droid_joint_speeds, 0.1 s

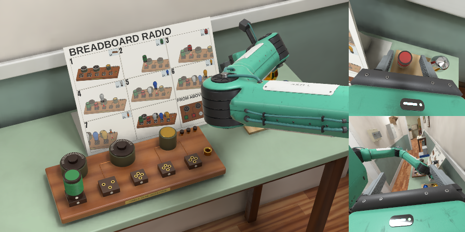R joints 27 37 8 119 -60 79 -29, 481 -226 461, 9 99 -7, 99 -10 -9, 110. L joints 73 27 -97 89 -154 57 77, 741 82 113, 73 -9 -68, -14 -99 -1, 66. Torso joints 727. Camera -190 1024 1082, 59 -45 -67, -60 -80 1

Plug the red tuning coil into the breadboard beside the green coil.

[0.00, 0.00, 0.00, 0.00, 0.00, 0.00, 0.00, 0.00, 0.01, -0.01, 0.01, -0.01, 0.02, 0.00, -0.01, 0.40, 0.000]
